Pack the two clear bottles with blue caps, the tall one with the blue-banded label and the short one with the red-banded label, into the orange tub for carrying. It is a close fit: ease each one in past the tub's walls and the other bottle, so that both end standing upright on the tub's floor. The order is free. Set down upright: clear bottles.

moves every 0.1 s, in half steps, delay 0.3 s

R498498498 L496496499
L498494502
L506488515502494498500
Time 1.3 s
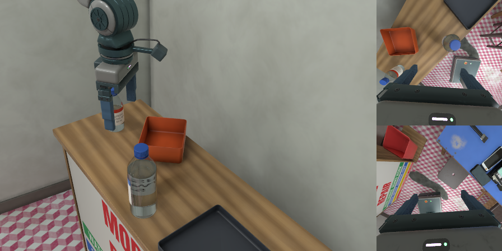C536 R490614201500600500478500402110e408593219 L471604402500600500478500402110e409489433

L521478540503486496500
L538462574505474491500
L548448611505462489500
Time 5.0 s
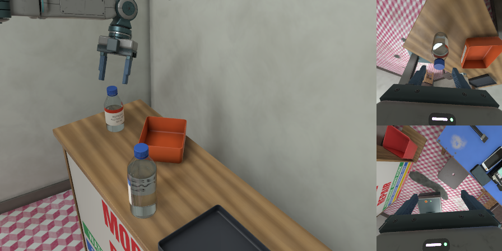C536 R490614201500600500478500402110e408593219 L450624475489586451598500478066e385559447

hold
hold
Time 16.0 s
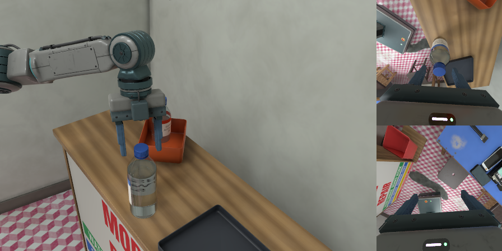C536 R490614201500600500478500402110e408593219 L483619387508597475595500530065e395592424

L498496498500500500460
L498496498500500500460
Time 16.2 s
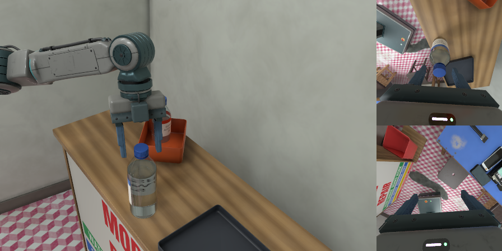C536 R490614201500600500478500402110e408593219 L483619387508597475595500530065e395592424

L496496499500500500460
L496496499500500500460
L496496499500500500462
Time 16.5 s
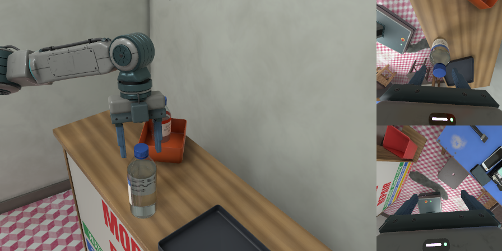C536 R490614201500600500478500402110e408593219 L483619387508597475595500530065e395592424

hold
hold
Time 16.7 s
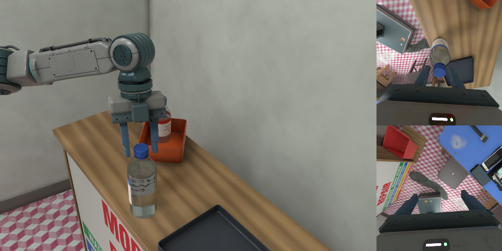C536 R490614201500600500478500402110e408593219 L483619387508597475595500530038e395592424

hold
hold
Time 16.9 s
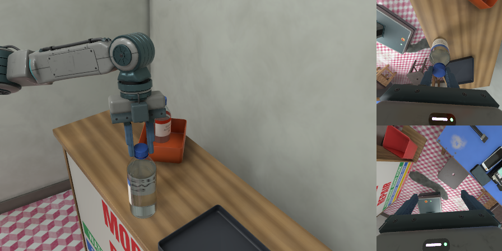C536 R490614201500600500478500402110e408593219 L483619387508597475595500530031e395592424

L496490501
L497480504
